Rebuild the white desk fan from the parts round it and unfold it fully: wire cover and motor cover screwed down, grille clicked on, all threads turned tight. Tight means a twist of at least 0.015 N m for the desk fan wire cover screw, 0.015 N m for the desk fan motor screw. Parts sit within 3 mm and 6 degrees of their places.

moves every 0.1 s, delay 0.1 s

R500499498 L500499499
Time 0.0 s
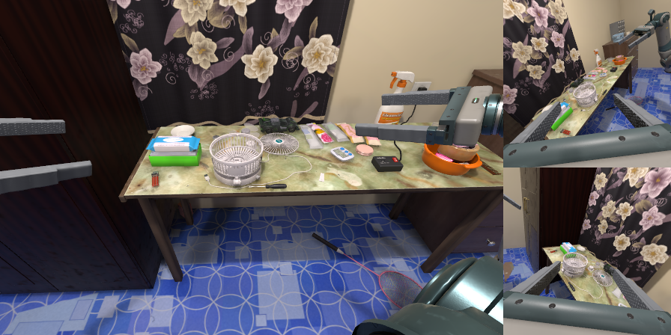C540 R564559365431531565565487575128e631617300 L423559334564534568568514429128e367611250 E470539

R500496499 L500496498
R500489499e500490501 L500489498e500491500
R499480499e500481501 L499480498e500482500
R499472498e501473501 L499472499e500474501
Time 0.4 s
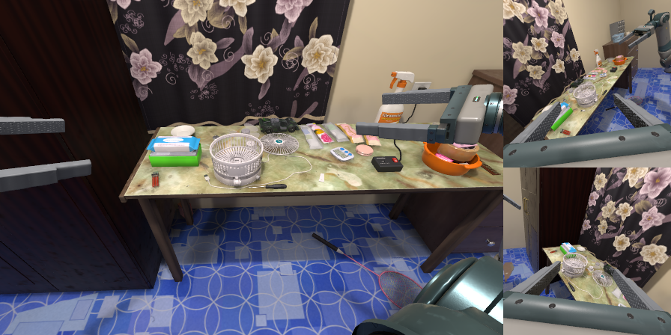C540 R564558365431531565565487575128e631616300 L423558334564534568568514428128e367610251 E470539

R499468498e502469502 L499469498e499471502
R500469498e502470502 L500469499e499471502
R500474499e499475500 L500474499e501475500
R500483499e497484497 L500483499e502484497
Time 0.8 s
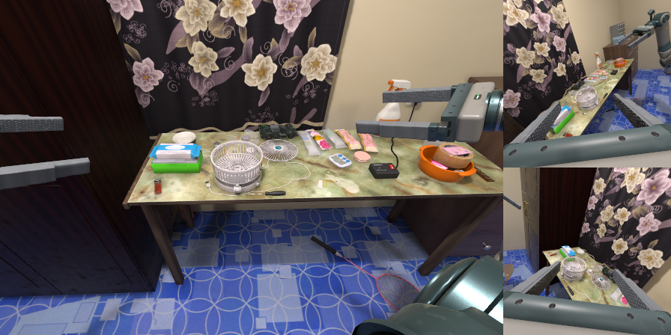C540 R564557365431532565565487575128e631615301 L423558334564535568568514428128e367609251 E470539

hold
hold
hold
hold
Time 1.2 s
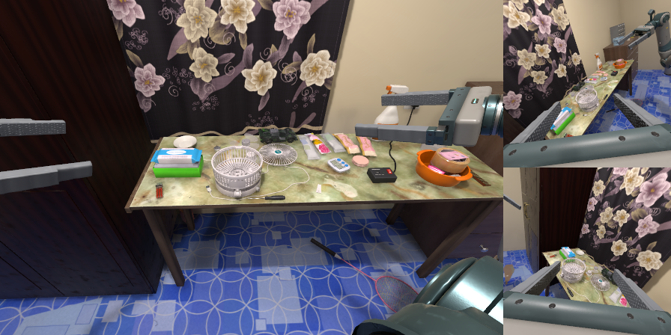C540 R564559365431532565565487575128e631617300 L423559334564534568568514429128e367611250 E470539

R477505509499496499460
R455513520497491497460
R436521529495488496460
R429525531494488495472 L499500499
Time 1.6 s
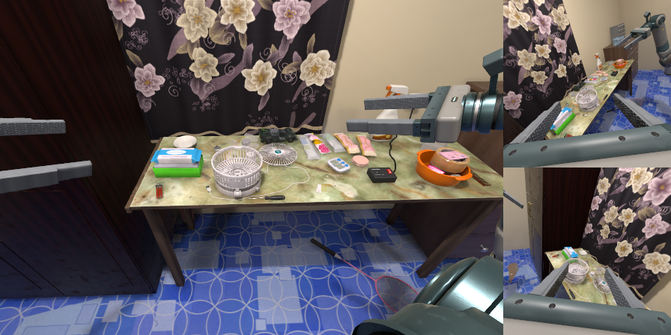C540 R555562370428534561560487579088e631615302 L423559334564535568568514429128e367611251 E470539

R426528528492489496500
R427529524491490496500
R434527518491493496500e508447532
R443524514492495496500
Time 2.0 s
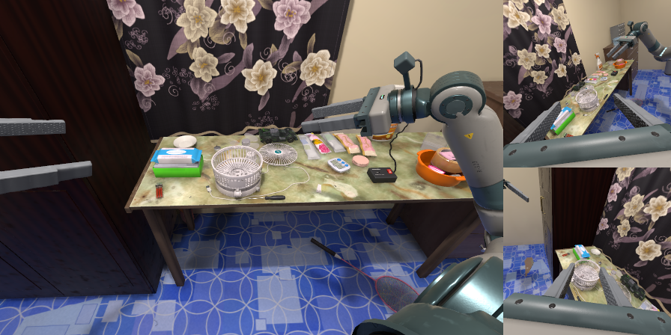C540 R532571379423543547549492587060e633604312 L423559334564535568568514429128e367611250 E470539

R450521510492497496500
R459518508493498497500
R468515506494500498500e500454521
R475512504494501498500e489478523
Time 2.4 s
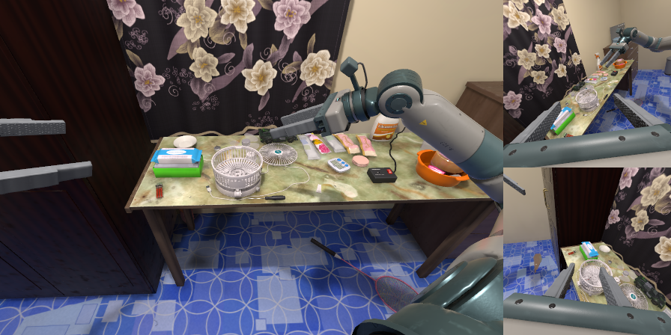C540 R515578383424551540546498589060e635584321 L423559334564535568568514429128e368611250 E470539

R478510503495501498500e480502525
R478509503495501498500e470522528
R477510503495501498500e466528528
R474512504494502497500
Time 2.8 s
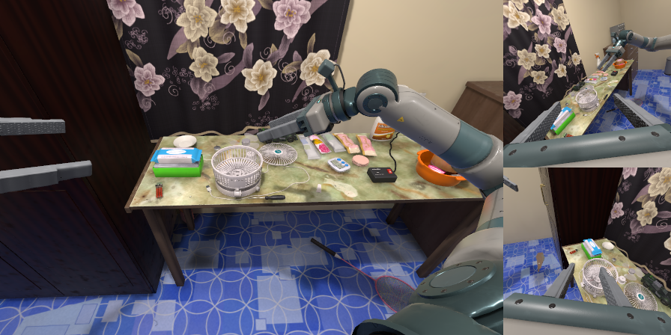C540 R508582384425555538547503588060e630581329 L423559334564535568568514429128e367610250 E470539

R466516506492505495500
R457520508490508494500
R449525511491513491500
R445530517496521487500
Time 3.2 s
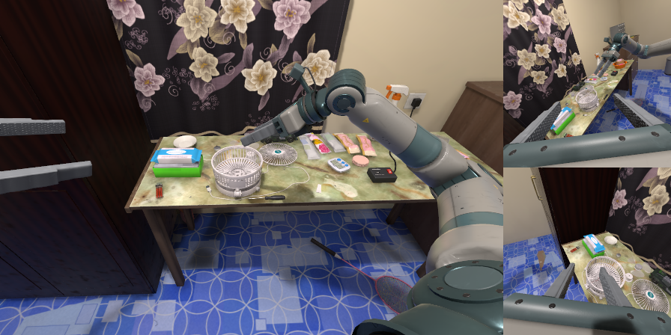C540 R496588387431562536552508585060e615590340 L423559334564535568568514429128e367611250 E470539

R451526517501523486500
R468516512503518490500
hold
hold
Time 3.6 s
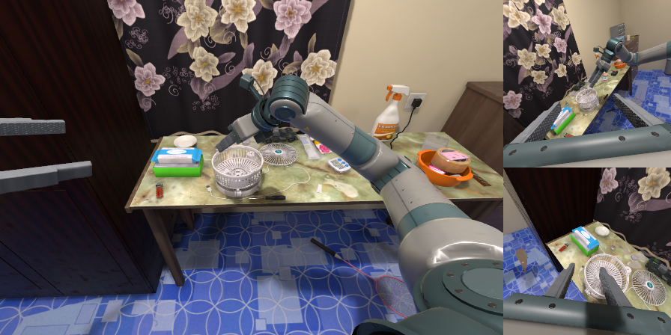C540 R483596392449571549570501571060e589596353 L424559334564535568569514429128e368610250 E470539

R501499499
hold
hold
hold
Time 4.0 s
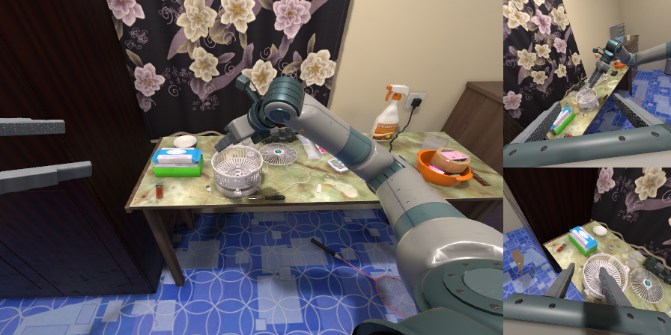C540 R482597392450571550571500570060e586596354 L424559334564535568568514429128e368611250 E470539

hold
R500498498
R500497497
hold
R500498498
hold
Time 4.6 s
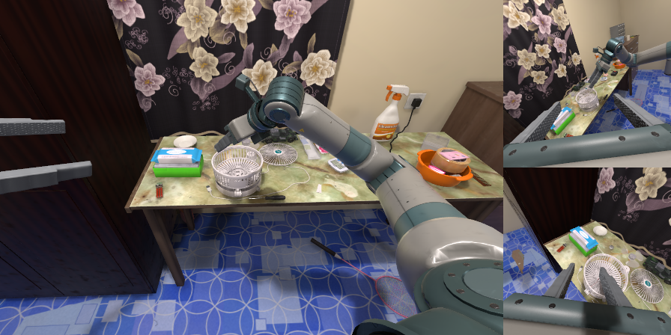C540 R482596392450571550571500570060e585596355 L424559334564535568568514428128e368611250 E470539

hold
B501498498
B506493492
B514485482
R502501502500500500500 B521475472
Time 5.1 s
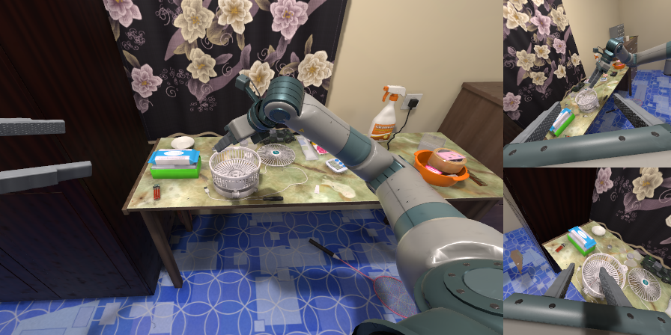C540 R482596392450571550571500570060e585596355 L424559334564534569568514429128e368611250 E470539

B527467463
B533460456
B537454450
B540450445
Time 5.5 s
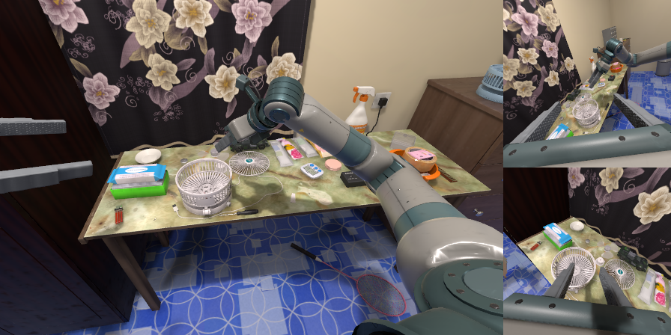C540 R482596392451571550571500570060e586596355 L424559334564534568568514428128e368611251 E470539

B541448442
B542447441
B541448443
R501498498 B539451446
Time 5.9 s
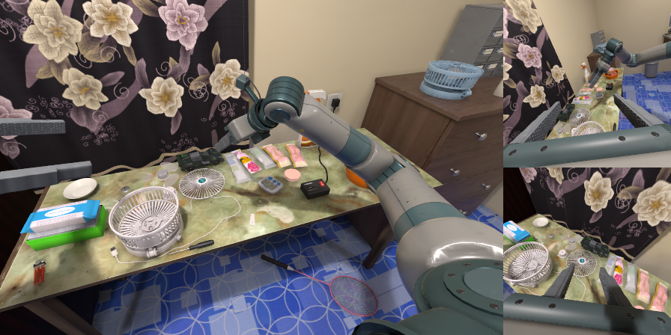C540 R482596392450571550571500570060e586596354 L424559334564535568568514428128e368610250 E470539

B536455450
B531461456
B526469464
B519477473
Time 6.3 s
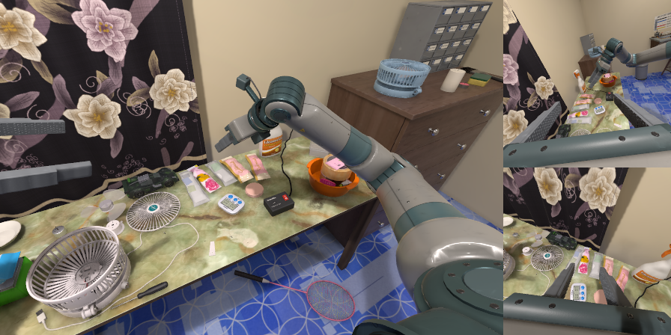C540 R482597391450571550571500570060e585596353 L424559333564535568568514428128e367610249 E470539

B513485483
B505494493
hold
hold
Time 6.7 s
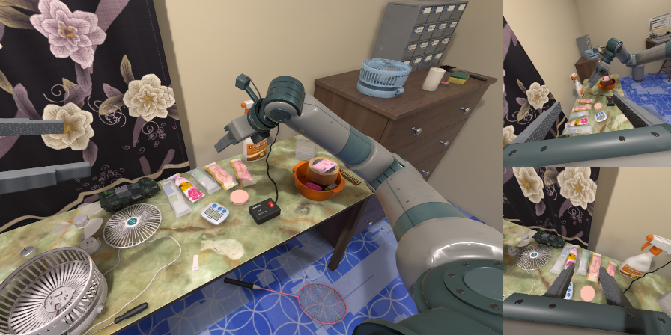C540 R482596391450571550571500570060e585596354 L423559333564535568568514428128e367610249 E470539

hold
hold
hold
hold
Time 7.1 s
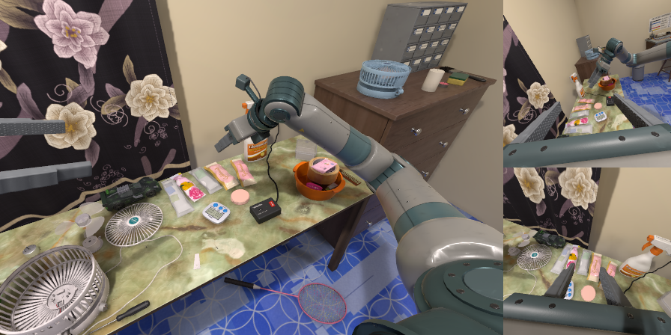C540 R482596392450571550571500570060e585596354 L424559334564535568568514428128e368611250 E470539

hold
hold
hold
hold
E508502
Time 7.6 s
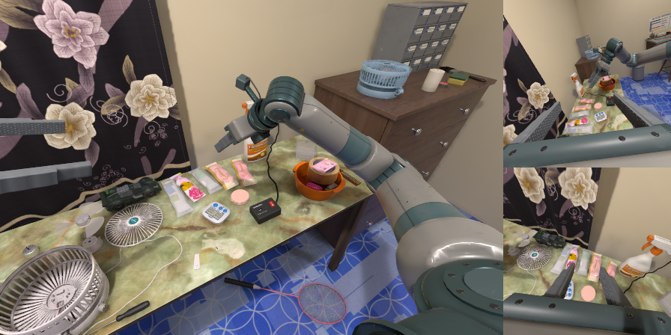C540 R482596392450571550571500570060e586596354 L424559334564534568568514428128e368611250 E470539

E531506
E563512
E597519
E620523
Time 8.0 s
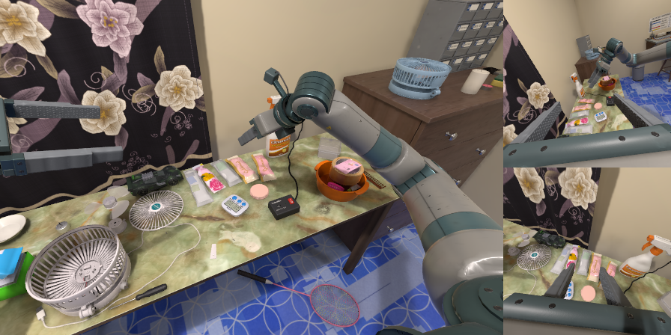C542 R507596393458571557581500559060e604595340 L441558344574534558557514419128e373610270 E479541

E628525
E619523
E594518
E559511
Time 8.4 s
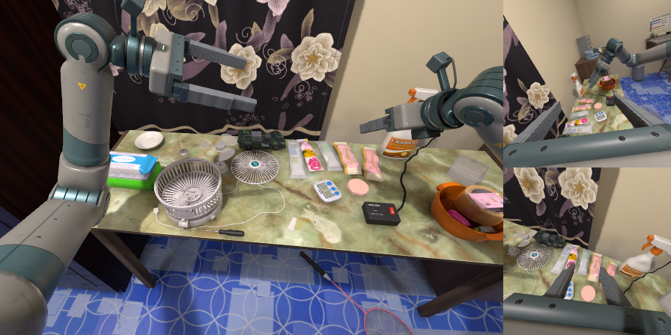C548 R595593365496571571600500506060e648593269 L512556359593535509504514401128e415608333 E511547

hold
hold
hold
hold
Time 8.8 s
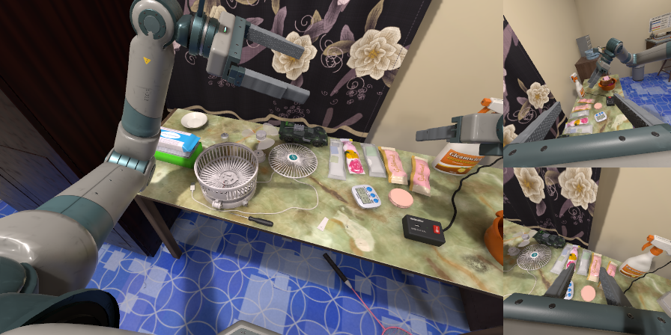C549 R608593355503571571600500496060e651593253 L526556358594534500494514401128e426607342 E517548

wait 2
L508522492495492509460
L516546486489484518460
L522564480485478525460e516496505
L523569477484476527460e525493508
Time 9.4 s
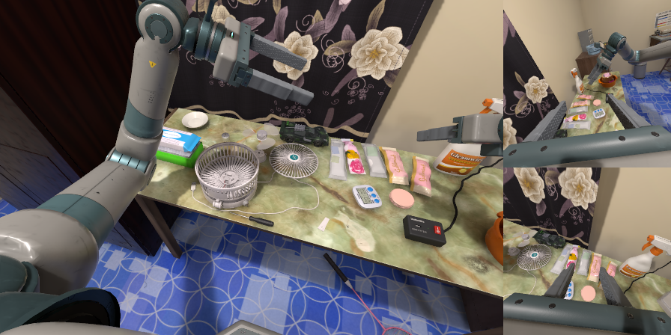C549 R608593355503571571600500496060e651593253 L528562356591542504500509400088e427607342 E517548

L523570476484476528460e525482513
L521570476484475529460e522468519
L520570475483475529460e524458522
L519569475483475529482e531455522
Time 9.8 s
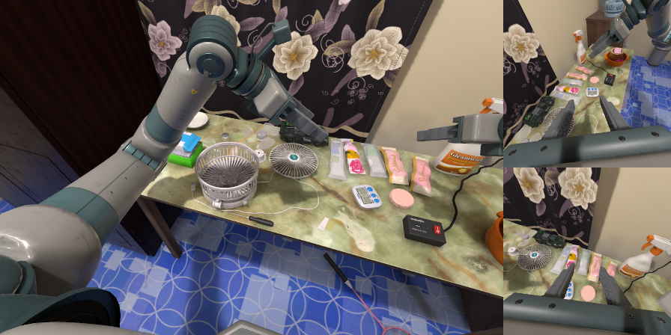C549 R608593355503571571600500496060e651593254 L536585349570569516527495404048e434602346 E517548

L518569474483475528500e540456518
L518568473483476528500e548458514
L518568472483476529500e554461510
L518567471483476528500e558464505
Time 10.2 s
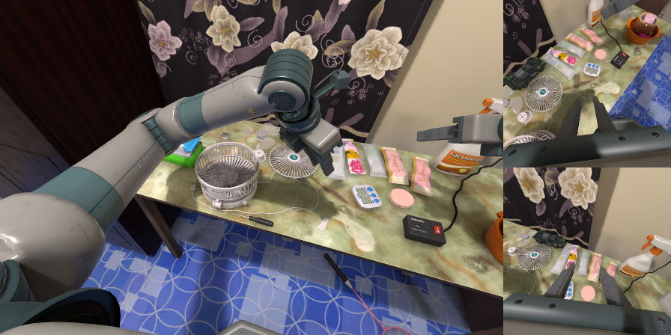C549 R608593355503571571600500496060e651593254 L543608340539591515555490417030e446588352 E517548

L516564473485477526500e556471500
L513561477487480522500e549489494
L509556484492486515500
L504549491
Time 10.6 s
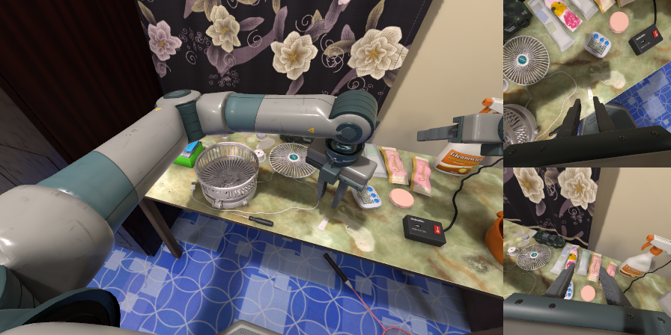C549 R608593355503571571600500496060e651592254 L549630332507600504576497436030e464578353 E517548

L501534496
hold
L499505499
hold
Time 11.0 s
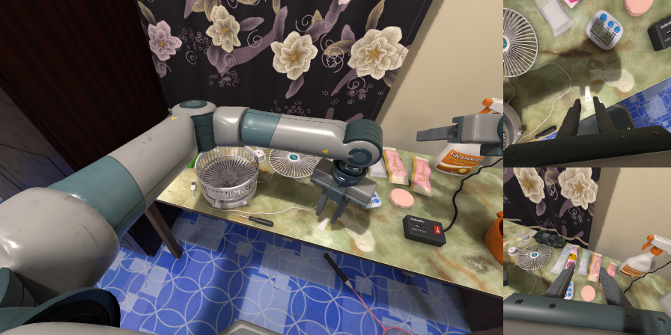C549 R608593355503571571600500496060e651592254 L550643330500600500581501441030e469583351 E517548

hold
hold
L499499499499500500500
hold
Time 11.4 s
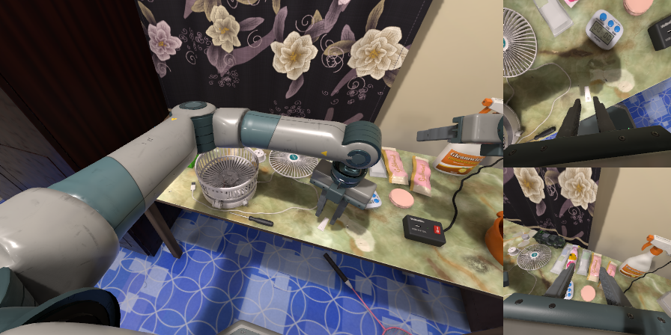C549 R608593355503571571600500496060e651593254 L550644330500600500581500441030e468583351 E517548

hold
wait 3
L498498499
hold
hold
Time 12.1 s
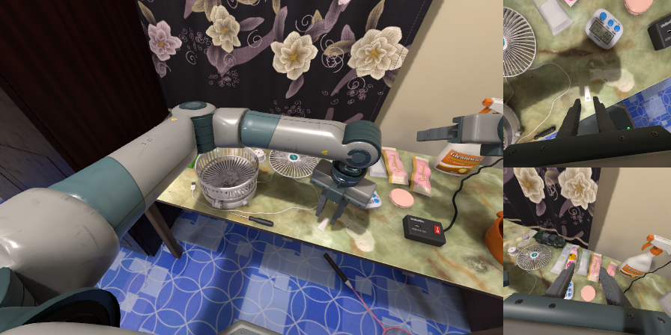C549 R608593355503571571600500496060e651593254 L550644330500600500581500441030e468583351 E517548

hold
L502510503
L505521505
L505525506
L504522505
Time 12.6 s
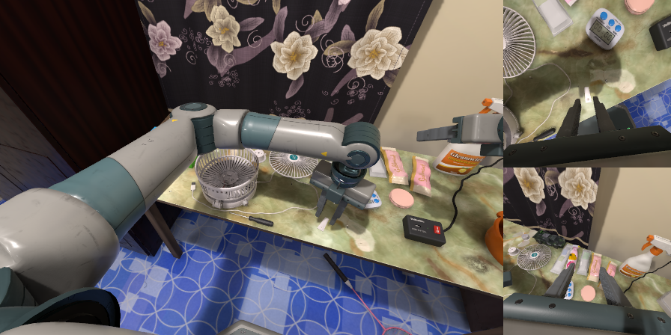C549 R608593355503571571600500496060e651593254 L551647331500600500581500441030e469586350 E517548

L502516503501501499500
L501513501
L500509500
L499507500
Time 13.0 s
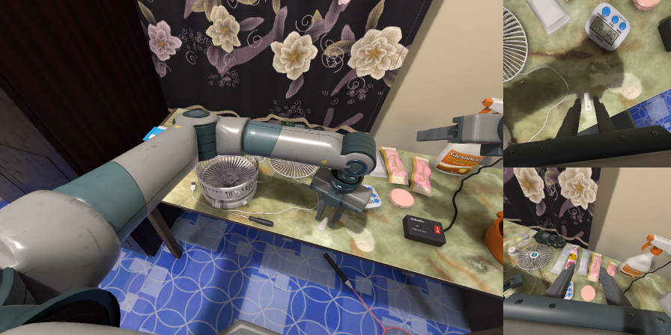C549 R608593355503571571600500496060e651593254 L552653332500600500580500440030e469588349 E517548

L499505499
L499503499
hold
hold
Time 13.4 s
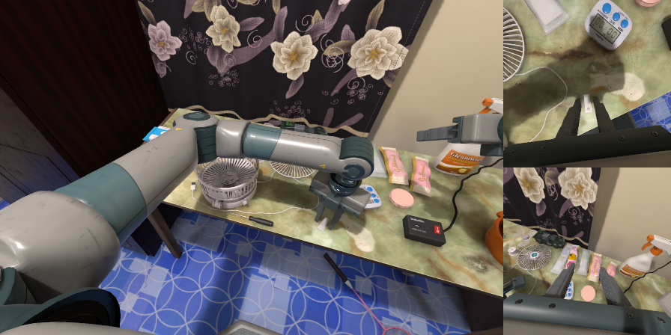C549 R608593355503571571600500496060e651593254 L552655332500600500580500440030e469589349 E517548

hold
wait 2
L499499499500500500497
hold
L499499499500500500497
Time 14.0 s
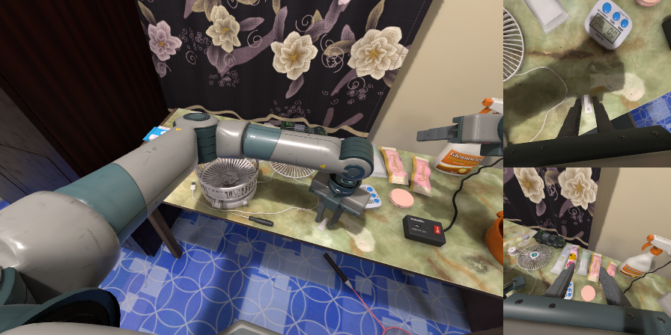C549 R608593355503571571600500496060e651593254 L552655332500600500580500440027e469589349 E517548

L499499500
L499499500500500500497
hold
L499499499500500500497
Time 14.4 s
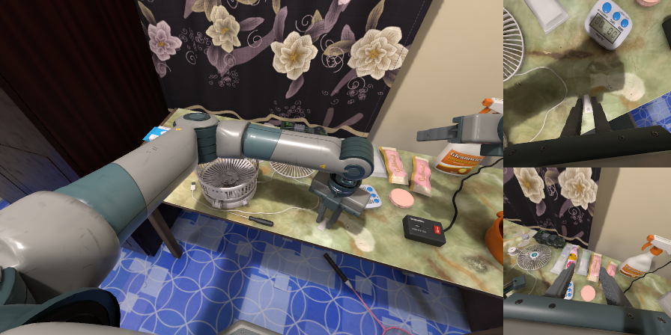C549 R608593355503571571600500496060e651593254 L552655332500600500580500440021e469589349 E517548

hold
L499499499500500500497
hold
L499499500500500500497
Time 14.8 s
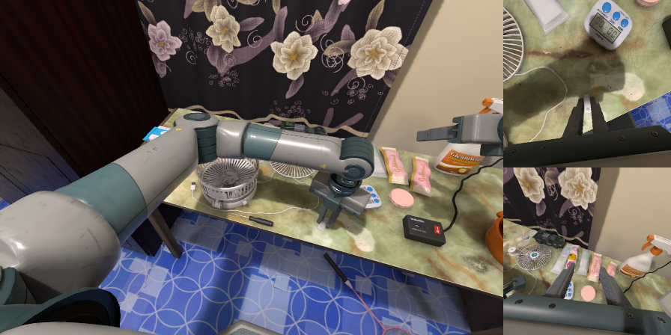C549 R608593355503571571600500496060e651593254 L552655332500600500580500440015e469589349 E517548

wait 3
L496474500
L491451502500499500500
L476437507499497500500
L460440510498494501500
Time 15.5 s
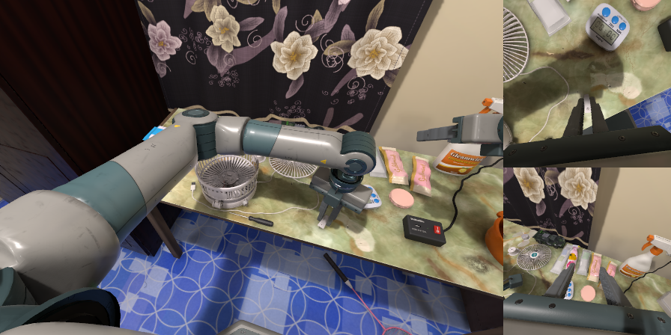C549 R608593355503571571600500496060e651593254 L551646332500600500580500440015e467583351 E517548

L446448515497493502500e453462517
L438454517496492502500e443458516
L434461519495492502500
L430468519495491503500
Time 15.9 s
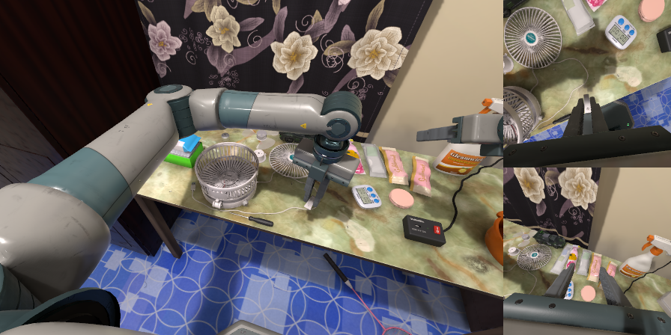C549 R608593355503571571600500496060e651593253 L537631336499600498584500446015e455574355 E517548

L428473520495490503500
L426476520495490503500e429476497
L425480520495490503500e428472493
L425484521495491503500
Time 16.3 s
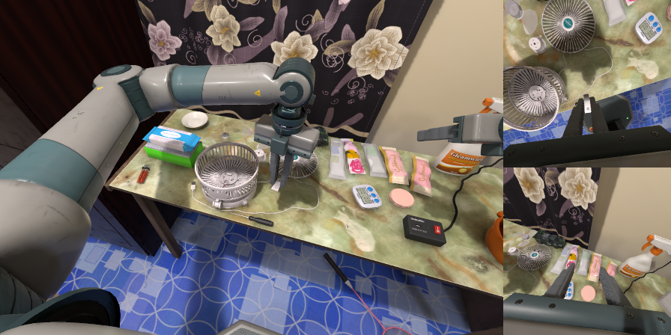C549 R608593355503571571600500496060e651592253 L514621343497600492589499455015e432565356 E517548

L425493521495490503500
L427503520496491503500
L438516517497492502500
L452525512497494502500
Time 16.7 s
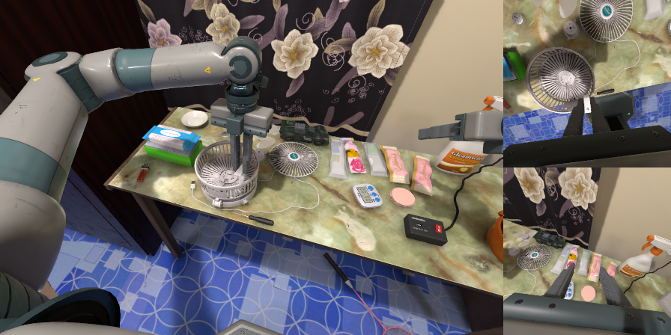C549 R608591355503571571600500496060e651592254 L487617351496599486594499467015e404560350 E517548

L471522507
L486513503
hold
hold
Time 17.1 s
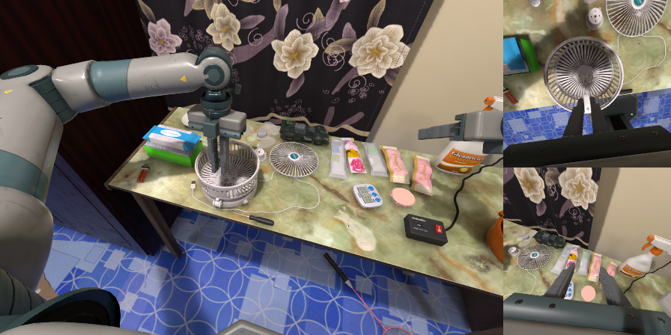C549 R608591355503571571600500496060e652592254 L478624353495599484596500470015e398563347 E517548

hold
hold
hold
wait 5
L502520500
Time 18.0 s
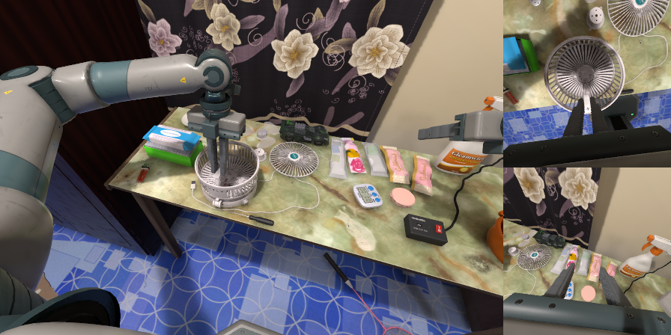C549 R608591355503571571600500496060e651592254 L478624353495599484596500470015e398563347 E517548

L503539499
L502547497500499500500
L499540495
L499527495
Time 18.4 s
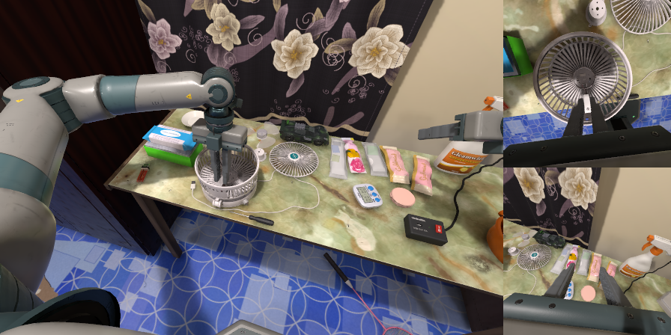C549 R608592355503571571600500496060e651592254 L478635353495598483596500471015e399568346 E517548

L499517496
L499510498
L499506499
L499504499
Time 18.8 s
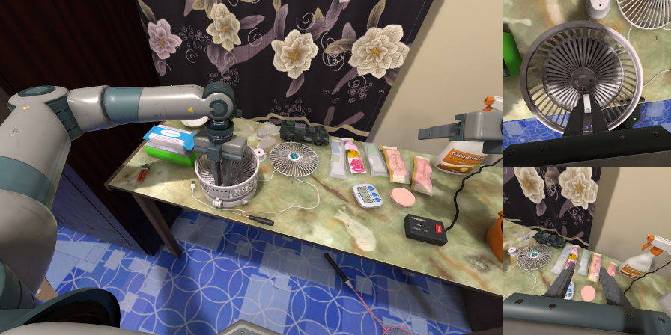C549 R608591355503571571600500496060e651592254 L478641352495599484596500471015e398572346 E517548

L500503499
hold
hold
hold
L500501499500500500508
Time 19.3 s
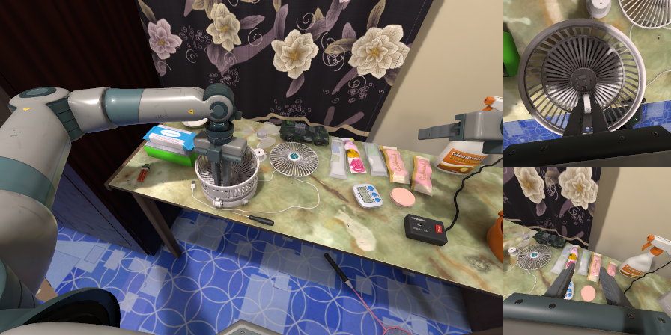C549 R608591355503571571600500496060e651592254 L478642352495599484596500471015e398572346 E517548

hold
hold
hold
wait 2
L500474499500500500525
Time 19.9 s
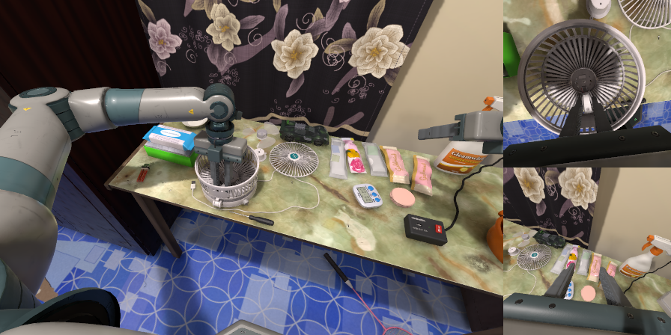C549 R608592355503571571600500496060e651592254 L478642352495599484596500471023e398572346 E517548

L500449501501500500500
L499430510503498499500
L498429522506496499500e499461504
L497443543512492499500
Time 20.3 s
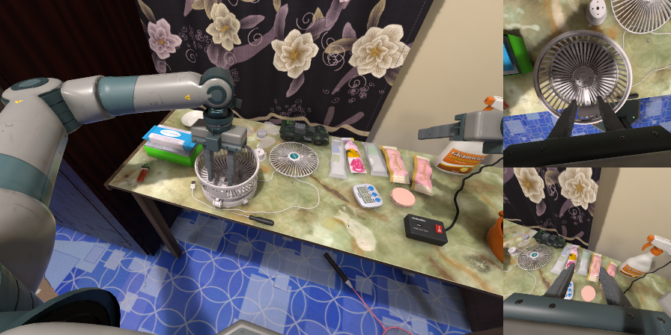C549 R608591355503571571600500496060e651592254 L478627354496599486596500472048e398563347 E517548

L496460563517488499500
L495480577521485499500
L494494585523484499500
L494504587524484499500
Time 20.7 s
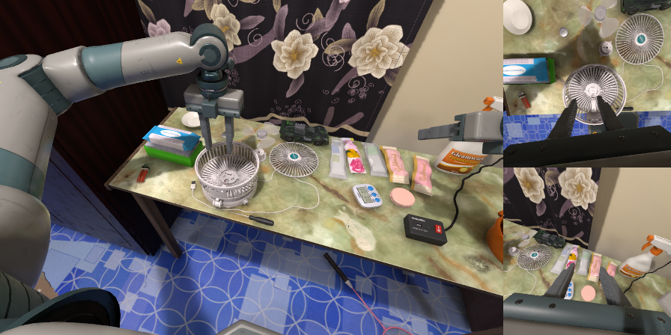C549 R608592355503571571600500496060e651592254 L477615371497600500599503483048e398557347 E517548

L494510587524484499500e509505504
L494519584524484499500e512509505
L493527581523485499500
L493536574521486499500
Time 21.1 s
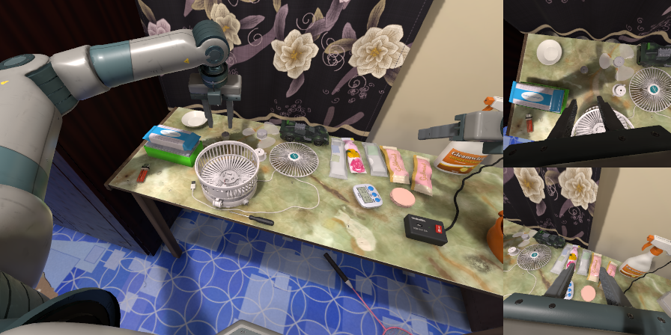C549 R608591355503571571600500496060e651592254 L475617399496597525600503503048e400558348 E517548

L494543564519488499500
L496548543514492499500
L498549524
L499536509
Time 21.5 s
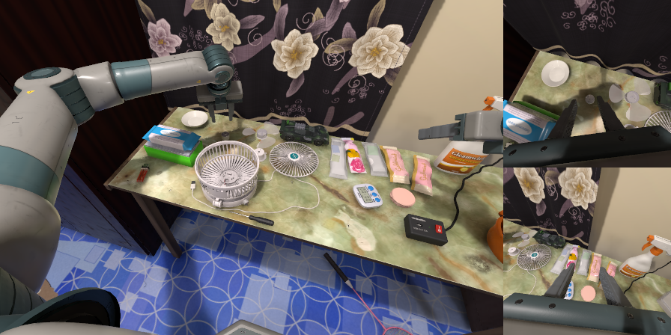C549 R608591355503571571600500496060e651592254 L473632422492589544598500518048e405568349 E517548

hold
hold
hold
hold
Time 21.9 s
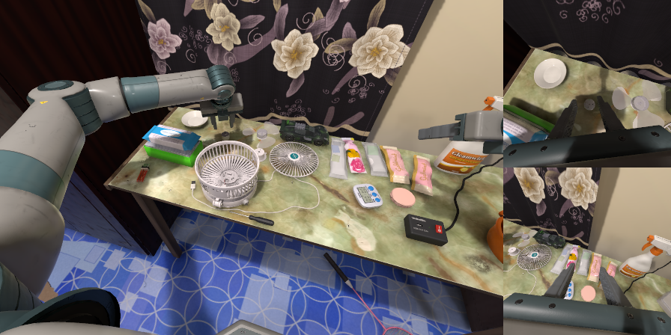C549 R608591355503571571600500496060e651592254 L473639424492588546598500519048e406571349 E517548

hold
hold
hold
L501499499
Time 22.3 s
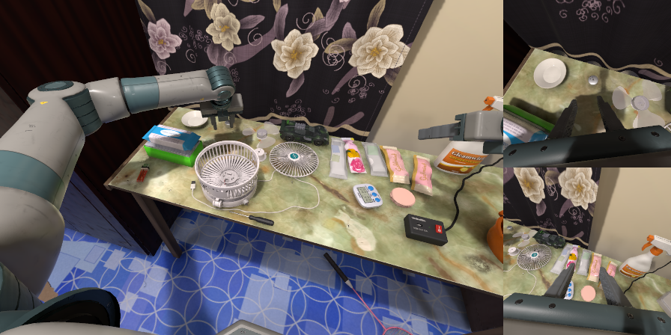C549 R608591355503571571600500496060e651592254 L473640423492588546598500518048e406571349 E517548

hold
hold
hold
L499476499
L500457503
